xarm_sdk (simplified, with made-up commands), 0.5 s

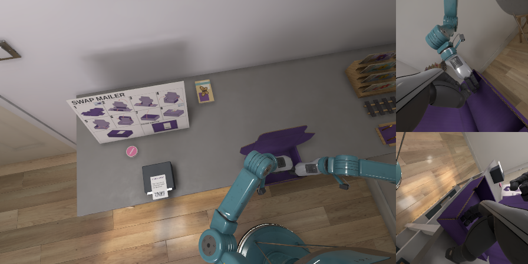R 459 -111 837, 30 -24 -92, 18 96 -19, 64, tips 15 7 124, 21 86 125, 4 86 125. L 480 22 931, 13 -10 -99, 12 99 -9, 0, tips 35 -65 103, 21 -42 63, 5 -40 64. Base. Camera 386 373 1812, 34 -11 -93, -31 -95 0
right.set_servo_cartesian([459.0, -111.2, 836.7, -168.1, 19.5, 173.4])
right.set_gripper_position(567)
right.move_thumb(15.2, 7.1, 123.9)
right.move_index(21.0, 86.1, 125.1)
right.move_middle(4.1, 86.2, 125.3)
left.set_servo_cartesian([480.4, 21.6, 931.0, -174.8, 8.0, 173.6])
left.set_gripper_position(0)
left.move_thumb(34.8, -64.7, 102.8)
left.move_index(20.5, -42.2, 63.2)
left.move_middle(5.5, -39.9, 64.2)
base.move(0.0, 0.0, 0.0)

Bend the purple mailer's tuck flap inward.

right.set_servo_cartesian([456.1, -115.9, 916.5, -173.5, 17.0, 172.5])
right.set_gripper_position(566)
right.move_thumb(15.2, 7.1, 124.0)
right.move_index(20.9, 86.3, 125.1)
right.move_middle(4.5, 85.7, 125.1)
left.set_servo_cartesian([481.4, 21.6, 937.4, -175.2, 8.7, 174.2])
left.move_thumb(34.7, -65.7, 102.1)
left.move_index(20.5, -42.4, 63.1)
left.move_middle(5.5, -39.9, 64.8)
base.move(0.1, 0.1, 0.0)
